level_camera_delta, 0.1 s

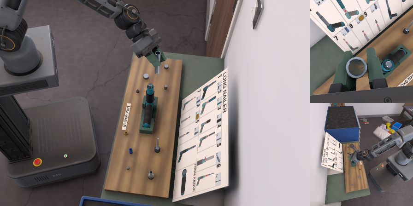R 32 843 730, 60 62 -51, -65 0 -76, 19. Camera 1132, 2 84 54, 100 -2 0

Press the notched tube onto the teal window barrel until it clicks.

R500497499500500500481
